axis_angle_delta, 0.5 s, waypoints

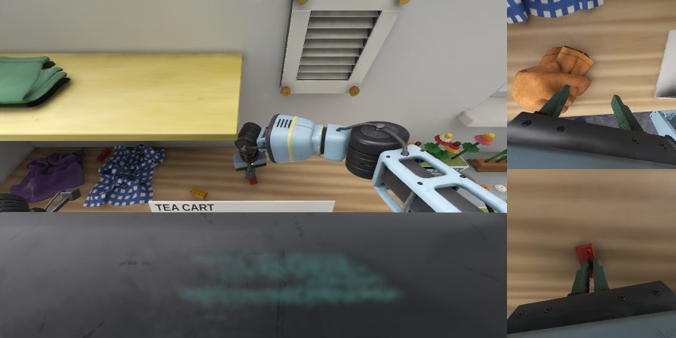R 470 14 42, 1 0 -100, -22 97 0, 9. L 199 438 125, 0 0 -100, -30 -95 0, 76. Base. Head 0 57. Camera 115 0 624, 54 0 -84, 0 -100 0

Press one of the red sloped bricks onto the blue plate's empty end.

right position: -4.0 -16.5 6.8; rotation: -0.01 0.01 1.00 28.9; gripper: 0.0
left position: 0.0 0.0 0.0
base: 0.0 0.0 0.0
head: 0.1 -0.1
